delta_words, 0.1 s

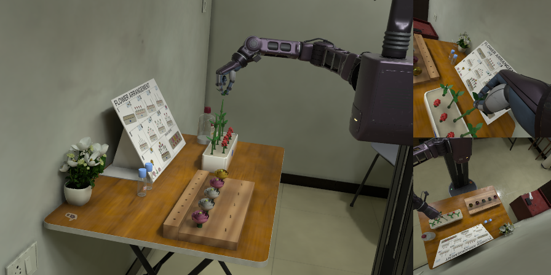R 89 346 1604, -2 99 -16, -95 -7 -29, 1, tips 13 28 105, 14 46 106, 6 37 58, -8 35 52, -18 33 47. Base. Camera 616, 2 31 95, 100 -7 0

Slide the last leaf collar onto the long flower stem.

R right 2 down 7 away 4 close 1t500504499i501496499m500500501r500500501l500500500 B500500500
